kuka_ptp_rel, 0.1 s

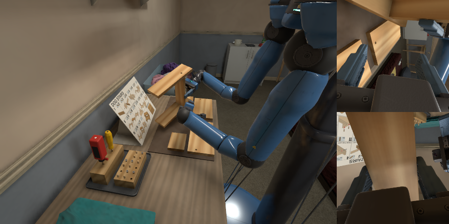R joints 34 10 93 74 -102 91, 518 -258 214, 41 86 -31, -91 38 -16, 72. L joints -27 3 97 60 -63 7, 439 -160 167, 12 -92 -36, -23 -38 89, 80. Torso joints 712. Base. Camera 254 707 681, 29 -80 -52, -94 -34 0

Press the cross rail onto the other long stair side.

R: PTP_REL {A1 -0.14, A2 -0.65, A3 -3.32, A4 2.79, A5 1.20, A6 -1.29}
R: GRIP(61.7)
L: PTP_REL {A1 -0.20, A2 0.85, A3 2.09, A4 -0.82, A5 -2.05, A6 6.74}
